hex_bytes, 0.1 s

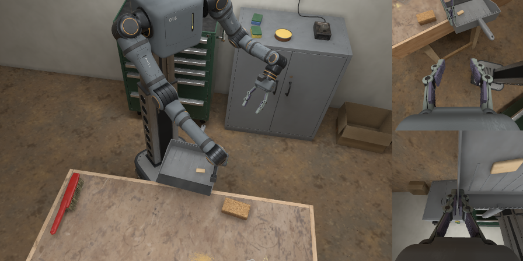R 135 1212 848, 15 86 48, -96 1 28, 2. L 281 1085 1062, -45 71 -55, -77 -1 63, 58. Camera 1299, 2 76 64, 100 -3 0

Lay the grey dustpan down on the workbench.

85D8AD7F379880B746FEC7A47AE79B80080080072F
